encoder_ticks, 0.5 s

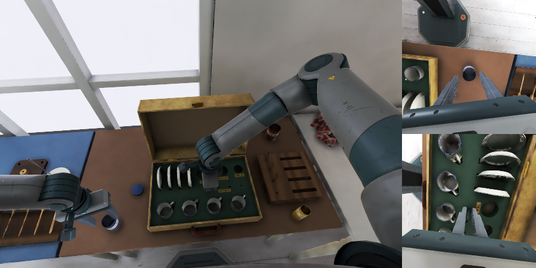R joints 81 17 -126 115 -118 60 19, 422 -59 74, 1 0 -100, 100 0 1, 16. L joints 69 63 -118 137 -133 68 -80, 325 308 102, 0 0 -100, -25 97 0, 64. Torso joints 846. Base. Head -5 53. Camera 130 -5 803, 60 -6 -80, -9 -100 0
2967,2240,610,3356,703,2731,2262,16,2835,2766,707,3604,532,2820,1133,64,846,0,0,2048,1988,2647

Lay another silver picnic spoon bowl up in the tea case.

3034,2273,642,3431,758,2764,2293,16,2838,2767,708,3607,534,2822,1134,64,844,0,0,2048,1988,2647
